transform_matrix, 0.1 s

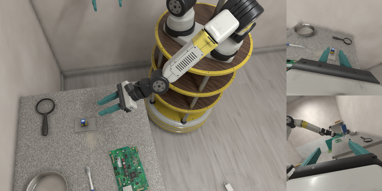R 358 -418 241, 72 70 -7, 68 -72 -13, 110. L 771 -133 141, 61 -60 -51, -70 -72 1, 36. Camera 1054 195 953, -45 -24 -86, -55 83 6
right matrix: 0.139 0.685 0.715 0.358 -0.044 -0.717 0.695 -0.418 0.989 -0.128 -0.070 0.241; gripper: 0.110
left matrix: 0.372 -0.699 0.611 0.771 -0.356 -0.715 -0.601 -0.133 0.857 0.006 -0.515 0.141; gripper: 0.036

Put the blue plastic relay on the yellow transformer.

right matrix: 0.139 0.685 0.716 0.358 -0.043 -0.718 0.695 -0.418 0.989 -0.127 -0.070 0.241
left matrix: 0.373 -0.700 0.609 0.770 -0.357 -0.714 -0.602 -0.132 0.856 0.007 -0.517 0.142
